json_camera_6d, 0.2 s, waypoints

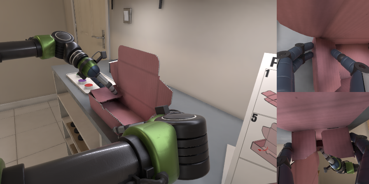R 3 96 453, -52 17 84, -81 21 -54, 124, tips 0 -76 145, 12 61 146, -12 69 147. L -102 -7 608, 59 65 47, 48 19 -86, 36, tips 0 26 144, 12 -28 146, -12 -27 146. Base. Camera 313, 5 -91 -42
{"right": {"position": [0.003, 0.096, 0.453], "rotation": [0.264, 0.964, -0.030, -0.814, 0.206, -0.543], "gripper": 0.124, "thumb": [0.000, -0.076, 0.145], "index": [0.012, 0.061, 0.146], "middle": [-0.012, 0.069, 0.147]}, "left": {"position": [-0.102, -0.007, 0.608], "rotation": [0.650, -0.734, 0.196, 0.475, 0.191, -0.859], "gripper": 0.036, "thumb": [0.000, 0.026, 0.144], "index": [0.012, -0.028, 0.146], "middle": [-0.012, -0.027, 0.146]}, "base": [0.000, 0.000, 0.000]}

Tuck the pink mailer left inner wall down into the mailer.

{"right": {"position": [0.002, 0.095, 0.454], "rotation": [0.265, 0.964, -0.030, -0.812, 0.207, -0.546], "gripper": 0.120, "thumb": [0.000, -0.075, 0.146], "index": [0.012, 0.058, 0.146], "middle": [-0.012, 0.068, 0.147]}, "left": {"position": [-0.101, -0.005, 0.609], "rotation": [0.641, -0.744, 0.188, 0.515, 0.236, -0.824], "gripper": 0.031, "thumb": [0.000, 0.024, 0.144], "index": [0.012, -0.024, 0.146], "middle": [-0.012, -0.025, 0.146]}, "base": [0.000, 0.000, 0.000]}
